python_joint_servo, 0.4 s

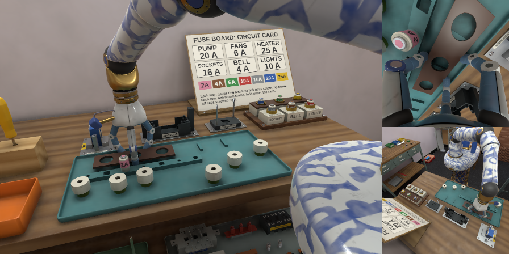R joints -59 70 -37 61 41 61 22, 509 401 20, -1 0 -100, 100 0 -1, 66, tips 0 -46 147, 32 22 146, -32 21 146. Torso joints 580. Base. Camera -110 384 371, 88 -21 -43, -24 -97 -4
arm.servo_j([-1.030, 1.226, -0.647, 1.065, 0.720, 1.067, 0.376])
arm.gripper.move(0.066)
arm.move_thumb(0.000, -0.046, 0.147)
arm.move_index(0.032, 0.022, 0.146)
arm.move_middle(-0.032, 0.021, 0.146)
torso.move(0.580)
base.move(0.000, 0.000, 0.000)

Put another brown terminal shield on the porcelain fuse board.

arm.servo_j([-1.032, 1.212, -0.651, 1.066, 0.714, 1.078, 0.379])
arm.gripper.move(0.051)
arm.move_thumb(0.000, -0.034, 0.145)
arm.move_index(0.027, 0.013, 0.144)
arm.move_middle(-0.028, 0.012, 0.145)
